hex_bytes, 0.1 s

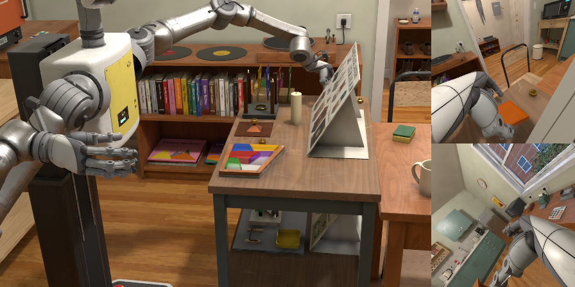R -214 483 1054, 92 10 37, 37 3 -93, 104, tips 9 -10 133, 25 112 135, 7 113 135, -11 113 131. L 419 777 2117, 34 92 -19, -49 0 -87, 46, tips 12 -8 134, 16 -94 135, 7 -47 80, -11 -43 71. Base. Camera 827, -2 42 91, 100 5 0

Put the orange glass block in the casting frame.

8008008008008008000008008008008008008008008008008008008008018068038008008008D7800800800800800800800800800800800800800800800
